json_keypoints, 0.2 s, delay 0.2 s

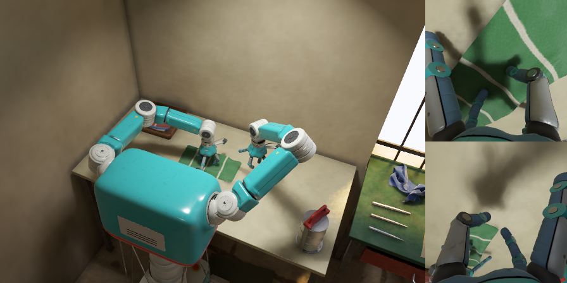R 442 -239 129, -1 -1 -100, -94 35 1, 27, tips 0 -21 123, 97 0 108, 0 20 123, -96 0 109. L 459 5 13, -1 -1 -100, 5 -100 1, 47, tips 0 31 123, 96 0 109, 0 -30 123, -96 0 109. Base. Camera -716 -554 1460, 64 29 -71, 41 -91 0
{"right": {"points": [443.4, -238.1, 248.7, 464.5, -247.5, 128.6, 420.1, -230.7, 128.9], "thumb": [0.0, -20.7, 122.9], "index": [96.7, 0.0, 108.0], "middle": [0.0, 20.2, 123.0], "ring": [-96.2, 0.0, 108.6]}, "left": {"points": [460.2, 6.2, 133.3, 460.9, -28.1, 13.5, 457.5, 39.0, 13.1], "thumb": [0.0, 30.7, 123.4], "index": [96.0, 0.0, 108.7], "middle": [0.0, -29.9, 123.1], "ring": [-96.3, 0.0, 108.5]}, "base": [0.0, 0.0, 0.000]}

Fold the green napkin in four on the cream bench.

{"right": {"points": [443.5, -238.1, 248.6, 464.8, -247.7, 128.5, 420.1, -230.7, 128.7], "thumb": [0.0, -20.3, 122.7], "index": [96.2, 0.0, 108.2], "middle": [0.0, 20.4, 123.1], "ring": [-96.6, 0.0, 108.5]}, "left": {"points": [460.1, 5.6, 128.9, 460.7, -25.4, 9.0, 457.6, 35.2, 8.7], "thumb": [0.0, 26.5, 122.9], "index": [95.5, 0.0, 109.2], "middle": [0.0, -26.6, 123.5], "ring": [-95.6, 0.0, 109.0]}}
